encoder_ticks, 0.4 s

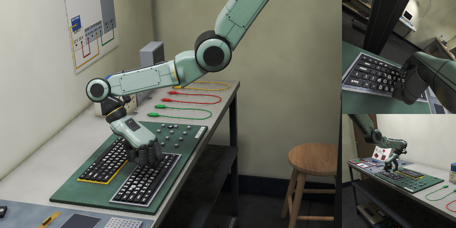R joints -23 29 51 21 -110 -143, 470 226 44, 0 0 -100, -98 20 0, 11, tips 22 35 129, 23 78 131, 8 52 90, -13 48 79. Torso joints 841. Camera -204 1417 782, 40 -83 -39, -91 -41 -7
1784,2378,2629,2291,793,420,11,22,35,129,23,78,131,8,52,90,-13,48,79,841

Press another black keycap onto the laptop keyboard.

1991,2323,2735,2362,802,571,11,22,35,129,23,78,131,8,52,89,-13,48,80,841
